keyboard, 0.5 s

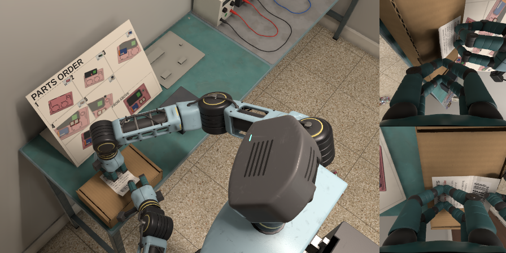R -167 1168 526, 0 100 0, 74 0 -67, 0, tips 19 -4 130, 19 7 130, -19 7 130, -19 -4 130. L -81 1155 482, -28 57 77, -38 -80 46, 0, tips 19 5 131, 19 -6 131, -19 -6 130, -19 4 130. Base. Camera 1247, 5 86 51, 100 -6 0

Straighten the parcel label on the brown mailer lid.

R> f1 index 0 -1 0 middle 0 -1 0 ring 0 1 0 L> a4 r2 w4 k5 l6 z18 thumb 0 28 8 index -1 -38 16 middle 0 -33 14 ring 0 34 14
